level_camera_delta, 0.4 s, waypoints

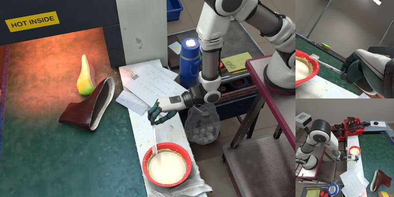R -38 1019 725, -59 79 -17, -79 -61 -10, 5, tips 16 37 123, 23 57 125, 6 57 124, -10 42 57. Camera 1128, -5 77 64, 100 6 0

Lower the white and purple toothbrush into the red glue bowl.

R500497498504501501495t499503500i499499500m500498499r500500500
